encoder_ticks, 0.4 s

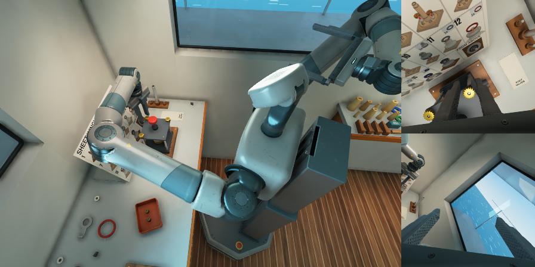R joints 36 135 103 135 142 -114 56, 56 -268 1406, 95 -30 -8, -17 -72 67, 128. L joints 103 9 -100 78 -76 85 66, 651 -20 990, 0 0 -100, -2 -100 0, 36. Torso joints 662. Base. Camera 86 430 1783, 26 -50 -82, -89 -45 0
2456,3582,3221,3579,3664,750,2684,128,3223,2154,912,2936,1185,3020,2796,36,662,0,0,2048

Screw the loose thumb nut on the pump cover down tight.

2456,3581,3221,3579,3663,750,2684,128,3234,2166,903,2982,1194,3007,2825,36,662,0,0,2048
